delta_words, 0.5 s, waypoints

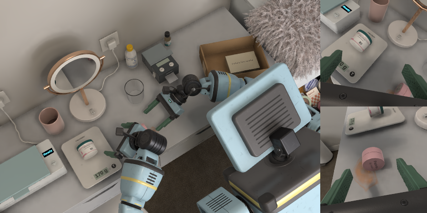R -80 1546 750, -74 48 -47, -54 0 84, 80. L -204 1413 608, -66 67 34, 46 0 89, 110. Camera 1606, -3 89 46, 100 3 0

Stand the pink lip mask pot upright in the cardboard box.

R left 39 down 34 near 28 L right 0 open 1
